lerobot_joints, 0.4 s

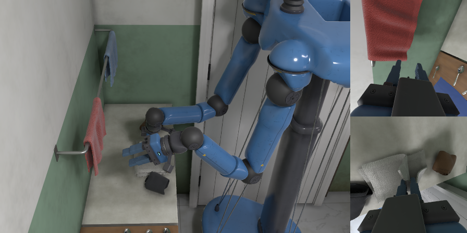R joints -28 19 87 -23 -109 20, 520 -76 880, 11 -36 -93, -1 -93 36, 13. L joints 14 4 135 13 -72 -99, 578 285 1135, 93 0 -37, -37 0 -93, 40. Torso joints 698. Base. Camera 475 1187 2014, -4 -79 -62, -100 4 2
{"right_j1.pos": -27.9, "right_j2.pos": 19.4, "right_j3.pos": 87.2, "right_j4.pos": -23.1, "right_j5.pos": -109.4, "right_j6.pos": 20.0, "right_grip.pos": 14, "left_j1.pos": 13.6, "left_j2.pos": 4.1, "left_j3.pos": 134.9, "left_j4.pos": 13.4, "left_j5.pos": -72.1, "left_j6.pos": -99.3, "left_grip.pos": 43, "t1.pos": 698.3, "forward.pos": 0.0, "left.pos": 0.0, "turn_left.pos": 0.0}

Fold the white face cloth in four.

{"right_j1.pos": -35.7, "right_j2.pos": 25.5, "right_j3.pos": 71.7, "right_j4.pos": -30.8, "right_j5.pos": -108.0, "right_j6.pos": 27.2, "right_grip.pos": 10, "left_j1.pos": 13.6, "left_j2.pos": 4.1, "left_j3.pos": 134.9, "left_j4.pos": 13.4, "left_j5.pos": -72.1, "left_j6.pos": -99.3, "left_grip.pos": 43, "t1.pos": 698.3, "forward.pos": 0.1, "left.pos": 0.0, "turn_left.pos": 0.0}
